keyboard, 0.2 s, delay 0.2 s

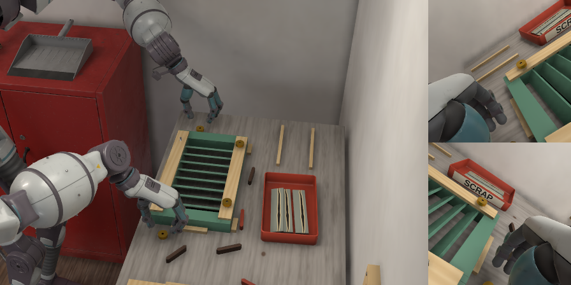R -142 1111 1042, 0 100 -1, 99 0 -17, 42, tips 21 27 153, 34 89 154, 9 89 154. L -51 1099 1509, 0 100 -1, -98 0 18, 42, tips 21 -27 153, 34 -90 155, 9 -89 155. Base. Camera 1167, 0 63 78, 100 1 0

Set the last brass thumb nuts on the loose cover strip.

-
